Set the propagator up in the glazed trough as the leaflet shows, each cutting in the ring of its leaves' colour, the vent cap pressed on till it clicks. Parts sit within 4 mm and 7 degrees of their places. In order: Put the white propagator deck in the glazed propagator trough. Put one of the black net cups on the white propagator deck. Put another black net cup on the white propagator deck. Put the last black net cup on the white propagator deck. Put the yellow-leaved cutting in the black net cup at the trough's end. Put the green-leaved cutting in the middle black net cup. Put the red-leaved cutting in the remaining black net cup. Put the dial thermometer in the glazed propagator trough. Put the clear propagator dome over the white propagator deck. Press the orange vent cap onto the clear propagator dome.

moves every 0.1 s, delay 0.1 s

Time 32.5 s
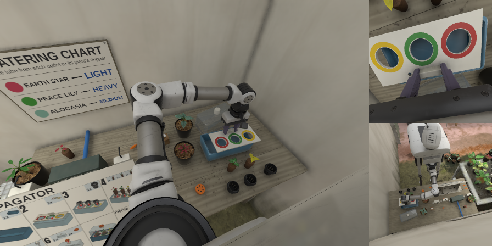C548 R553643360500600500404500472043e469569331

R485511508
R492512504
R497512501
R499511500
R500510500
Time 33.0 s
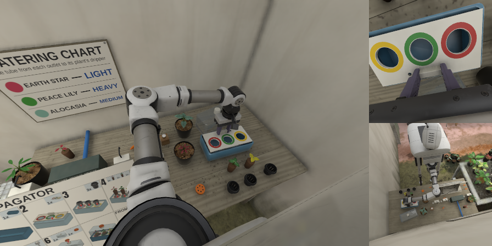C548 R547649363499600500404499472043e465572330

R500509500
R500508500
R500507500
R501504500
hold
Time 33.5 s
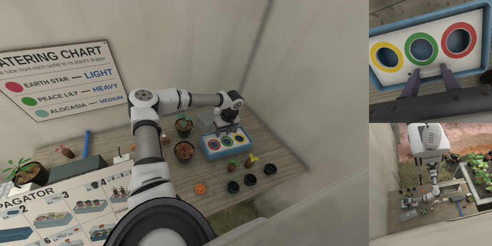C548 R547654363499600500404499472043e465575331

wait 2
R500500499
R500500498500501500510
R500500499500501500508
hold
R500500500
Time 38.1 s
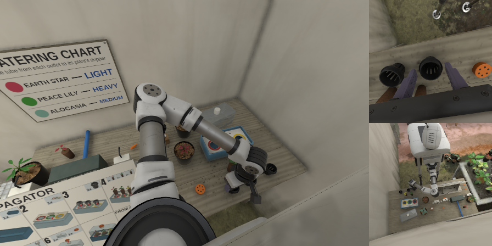C548 R550658298500600500407500463054e471571332

hold
hold
hold
R500500500500500500495
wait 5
R500491500
R500481500
R499467501
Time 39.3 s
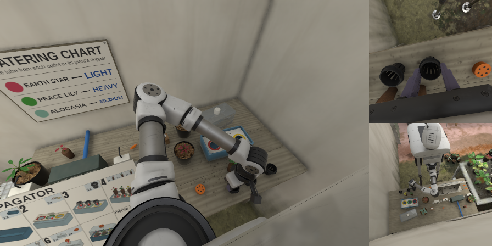C548 R550657298500600500407500463042e470570332

R499457503e489478494
R497451509e484477491
R494452518
R491460530
R488472541
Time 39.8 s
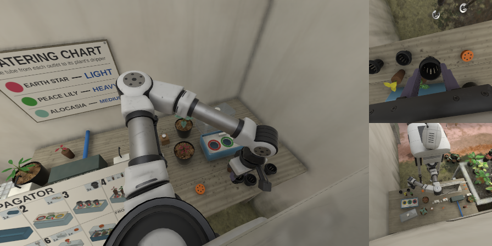C548 R548634302500600500407500463042e463558328

R486487549
R485500552
R485511552
R486516550
R487518547
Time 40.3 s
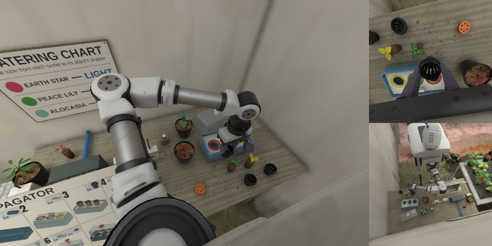C548 R541629328500600499407500463042e451559323

R488517542
R491512531
R495507519
R498503509
hold
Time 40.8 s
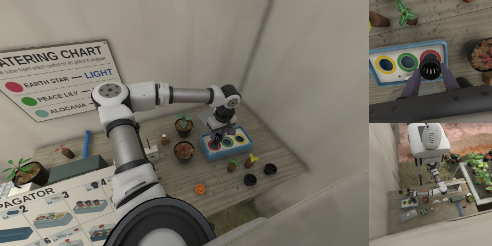C548 R535637347500600500407500463042e449564323

hold
R500499500
hold
hold
R500509500
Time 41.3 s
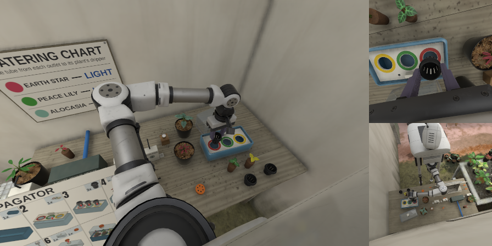C548 R535637347500600500407500463042e449564323

R500518500
R501525500
R501528500
R500525499
R500518499
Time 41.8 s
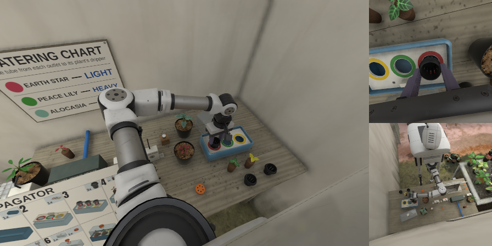C548 R535648347500600500407499463042e450569324

R500513500
R500509500
R500505500
hold
hold
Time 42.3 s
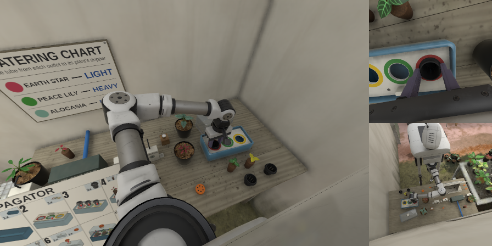C548 R535653347500600500407500463042e450573325

R500500500500500500510
R500500500500500500509
hold
hold
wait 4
R500493500
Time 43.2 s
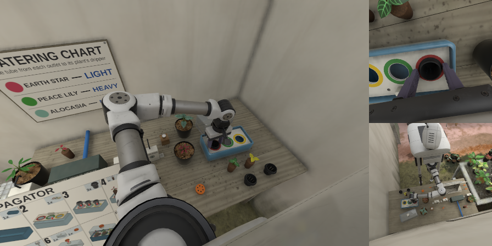C548 R535653347500600500407500463051e450573325

R502485498
R508479490
R515477481500500500511
R522474474
R526473469
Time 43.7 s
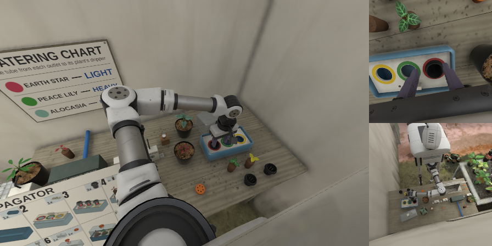C548 R540644342500600500407500463054e452568325

R529474466
R530476464
R531480463
R532486462
R531497463
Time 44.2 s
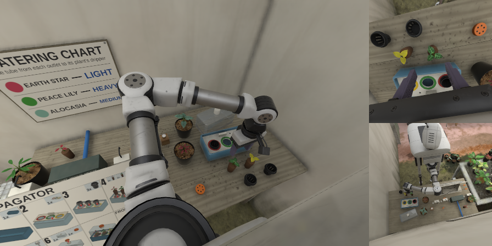C548 R556631323500600500407500463062e465560329

R530508465
R525523472
R518536479
R511541487
R506539493
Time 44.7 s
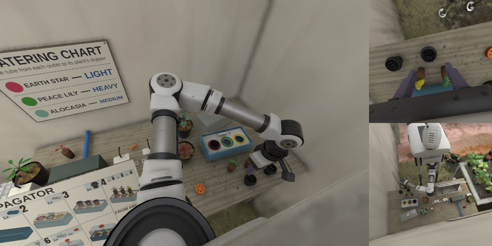C548 R569642307499600500407499463062e484563333

R502530498
R500519500
R500508500
hold
R500500500
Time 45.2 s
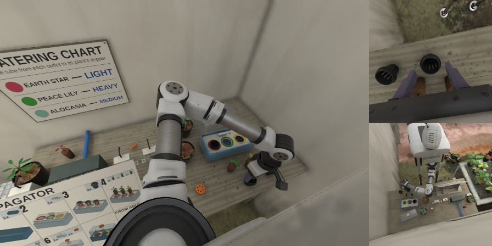C548 R570653306500600500407500463062e488570334

hold
R500501500
R500507500
R500512500
R500512500
R500510500
R500506500e501508500
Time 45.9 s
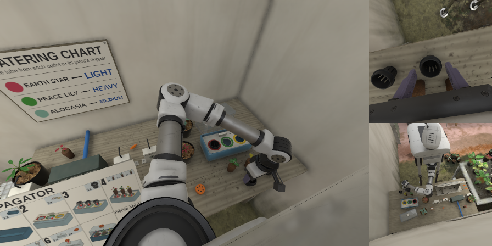C548 R570657306500600500407500463062e488572334

hold
R500500500
hold
R500500500500500500476
hold
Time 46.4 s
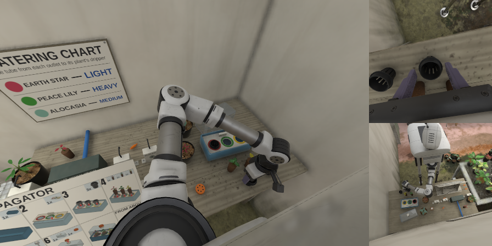C548 R570658306500600500407500463062e488574335

hold
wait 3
R500500500500500500496
hold
hold
R500492500
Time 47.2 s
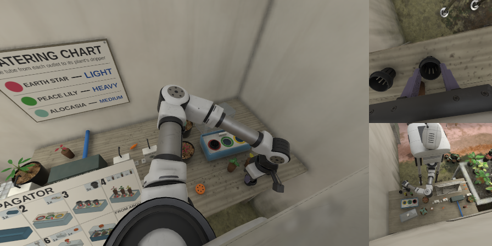C548 R570658306500600500407500463042e488574335

R500481500
R499467501
R498457503
R496451509
R493451517
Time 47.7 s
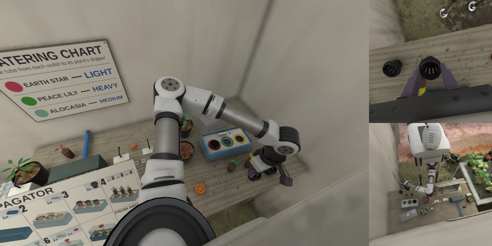C548 R570642307500600500407500463042e486567334

R489458528
R486468538
R483482545
R482495550
R482507551
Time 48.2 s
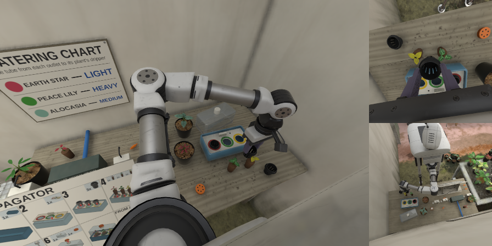C548 R563625326500600500407500463042e474558330

R482514549
R483519544
R485520538
R490518527
R495512516
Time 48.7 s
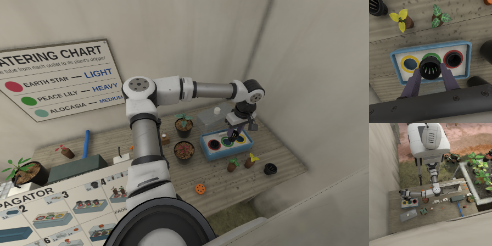C548 R553634350500600500407499463042e466564330

R498506507
hold
hold
hold
hold
R500509500
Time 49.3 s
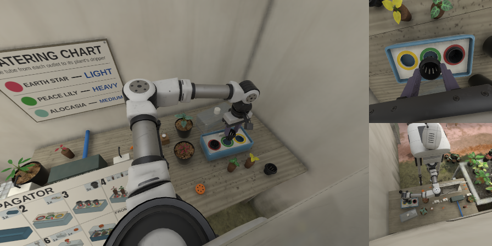C548 R553636352500600500407500463042e466566330

R499519501
R499526501
R500528500
R500525500
R500518500
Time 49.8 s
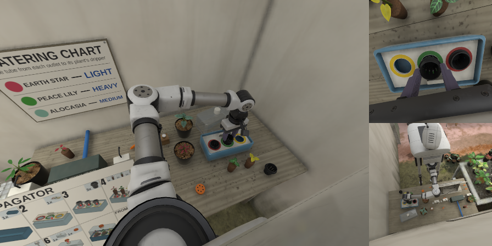C548 R552648352499600500407499463042e466571331

R500513500
R500509500
R500505500
R500502500
hold
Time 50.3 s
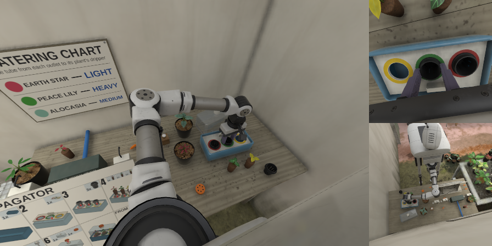C548 R552653352500600500407500463042e467575331

hold
R500501500500500500510
hold
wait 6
R500492500
R502484498
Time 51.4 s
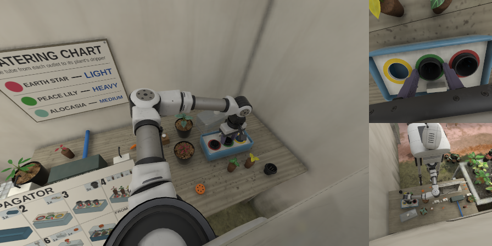C548 R552653352500600500407500463052e467575331

R511479492
R521476485500500500511
R529474478
R534473474
R536474471
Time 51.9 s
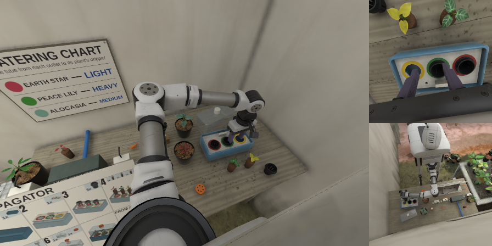C548 R560642347500600500407500463052e472569332

R538476471
R539480470
R540485469
R540495469
R538507471
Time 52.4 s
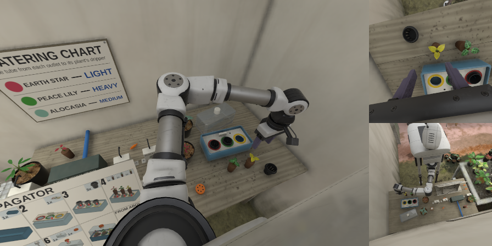C548 R581630331499600500407500463063e491563333

R531523476
R524535482
R515541489
R508541494
R503531498
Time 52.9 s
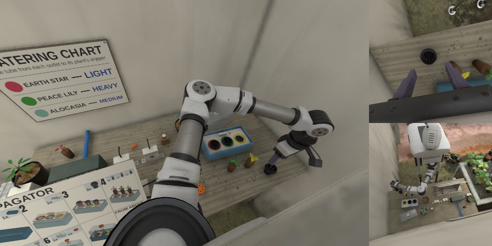C548 R596643319499600500407499463063e508570333

R501520500
R500509500
hold
hold
R500506500
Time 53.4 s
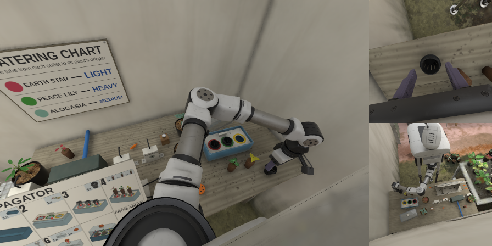C548 R597653318499600500407500463063e510575333

R500513501
R500514501
R500510500
R500506500
R500502500
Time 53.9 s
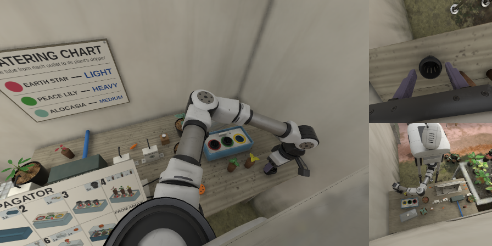C548 R597658319500600500407500463063e510577333

hold
hold
R500500500499500500475
hold
R500500500500500500500
hold
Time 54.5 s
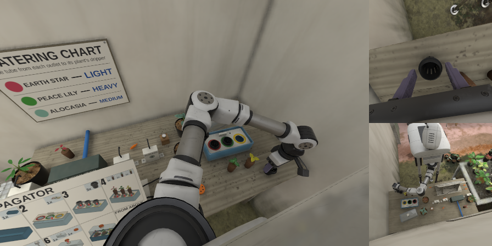C548 R597658319500600499407499463063e510578333

hold
hold
hold
hold
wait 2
R500492500
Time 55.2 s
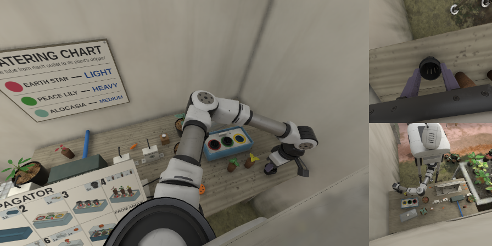C548 R597658319500600500407500463042e510578333

R500483500
R499471501
R498461503
R494456508
R489455515
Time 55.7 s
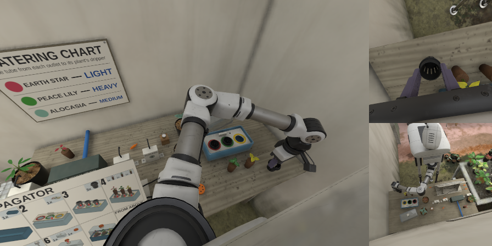C548 R597647319500600500407500463042e509572333

R483462524
R477471532500500500500
R474485538
R472497541
R471507541
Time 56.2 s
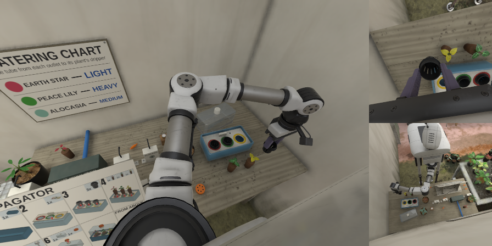C548 R587629333500600500407500463042e496563333

R472513540
R475515537
R478514532
R484510523
R490505514
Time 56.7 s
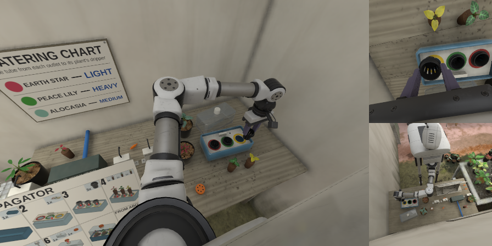C548 R573635354500600499407500463042e485567334

R495502507
hold
hold
hold
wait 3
R501500499
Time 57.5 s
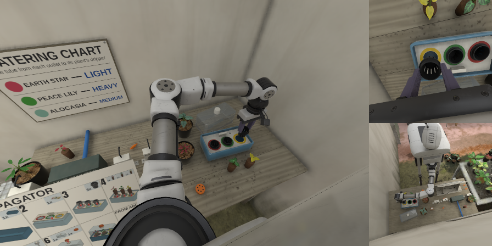C548 R570636357500600500407500463042e483568334

hold
hold
hold
R499508501
R499518501
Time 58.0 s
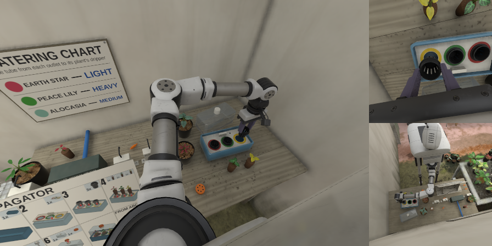C548 R570637357500600500407500463042e483568334

R499526501
R500528501
R500524501
R500519500
R500514500
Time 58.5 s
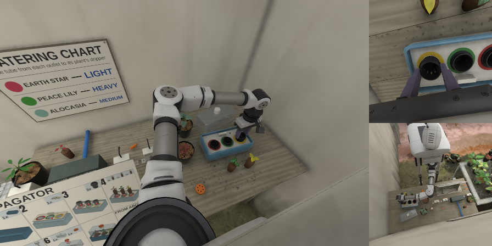C548 R570650358500600500407500463042e484574334

R500510500
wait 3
R500501500500500500510
R500501500500500500509
hold
hold
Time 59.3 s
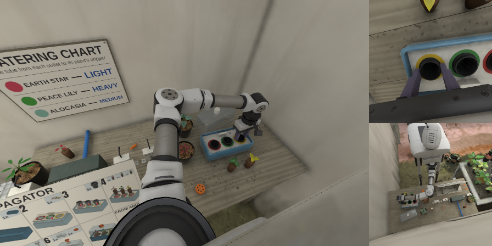C548 R570653358500600500407500463042e484576334

hold
hold
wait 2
R500492500
R500484497498500500500
R501479487493499497500
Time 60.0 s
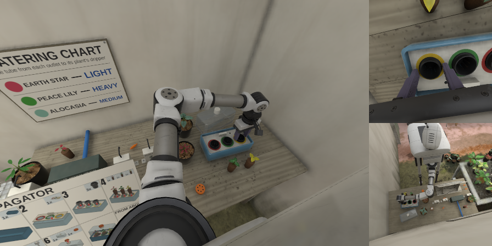C548 R570651357500600500407500463051e484576334

R503480475488499495503
R503484467484499494500
R504488464483499493500
R503491463483499493500
R503494463484499493500
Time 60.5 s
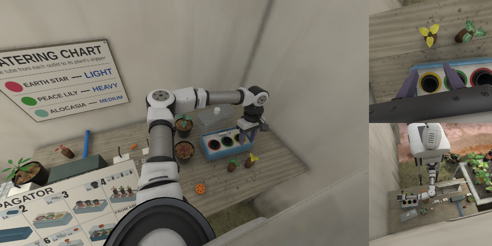C548 R572642342510596475408500461054e478578334

R503498472488499495500
R502501482493499497500
R501502491
R500501497499500500500
hold
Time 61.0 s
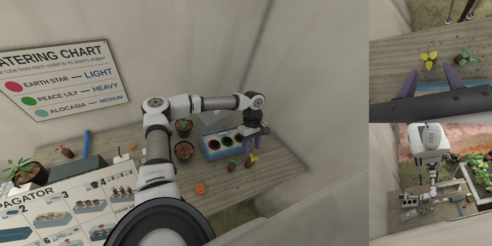C548 R573641331517591461408500460054e474584333

hold
hold
hold
R501507499500501500500
R503514497500502500500
R504520493
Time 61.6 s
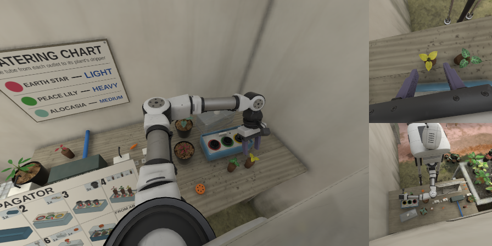C548 R573644331516591461408500461054e475585333

R504523490
R503521491
R503517493
R502513495
R502509496
